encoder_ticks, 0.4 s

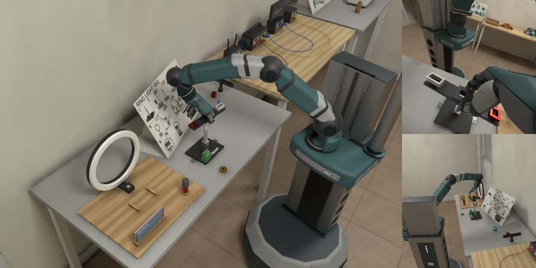R joints 48 44 63 107 -135, 363 -390 201, -38 -21 -90, -11 98 -18, 31, tips 15 25 124, 21 70 125, 5 71 125. Torso joints 519. Base. Camera 1218 486 1148, -52 -55 -65, -74 67 3
2596,2550,2762,3269,516,31,15,25,124,21,70,125,5,71,125,519,0,0,2048

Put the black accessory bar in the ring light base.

2594,2594,2720,3311,426,16,17,47,118,20,56,121,5,63,122,519,0,0,2048
